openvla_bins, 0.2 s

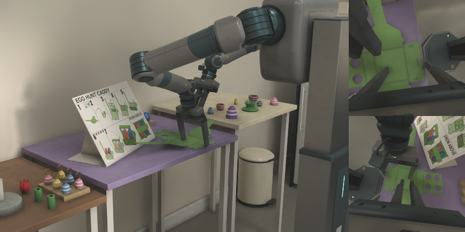R 96 -16 2119, -35 93 -13, -72 -18 67, 20. L 93 111 2068, 17 91 37, 72 14 -68, 128. Base. Camera 661, 0 -97 -26

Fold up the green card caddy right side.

143 131 145 128 128 128 100 128 129 128 128 128 128 255 128 128 128
